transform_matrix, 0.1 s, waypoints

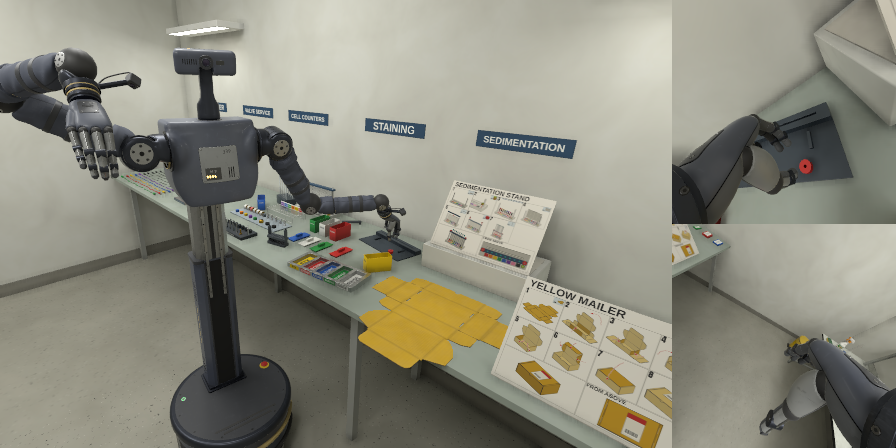R 425 -331 600, 0 0 -100, 100 0 0, 96, tips 15 -12 123, 21 106 124, 4 106 125, -13 107 122, -28 104 102. L 149 782 91, 0 0 -100, 30 -95 0, 33, tips 15 -23 124, 24 -71 125, 6 -71 125, -10 -40 66, -22 -39 59. Base. Camera 1329 -379 777, -76 54 -36, 57 82 2
right matrix: 0.000 1.000 0.000 0.425 1.000 0.000 0.000 -0.331 0.000 0.000 -1.000 0.600; gripper: 0.096; thumb: 0.015 -0.012 0.123; index: 0.021 0.106 0.124; middle: 0.004 0.106 0.125; ring: -0.013 0.107 0.122; little: -0.028 0.104 0.102
left matrix: 0.955 0.297 -0.002 0.149 0.297 -0.955 -0.004 0.782 -0.003 0.003 -1.000 0.091; gripper: 0.033; thumb: 0.015 -0.023 0.124; index: 0.024 -0.071 0.125; middle: 0.006 -0.071 0.125; ring: -0.010 -0.040 0.066; little: -0.022 -0.039 0.059
base: 0.000 0.000 0.000

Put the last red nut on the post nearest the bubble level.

right matrix: 0.000 1.000 0.000 0.425 1.000 0.000 -0.001 -0.331 -0.001 0.000 -1.000 0.600
left matrix: 0.935 0.355 0.004 0.149 0.355 -0.935 0.003 0.782 0.004 -0.002 -1.000 0.063; little: -0.022 -0.040 0.059
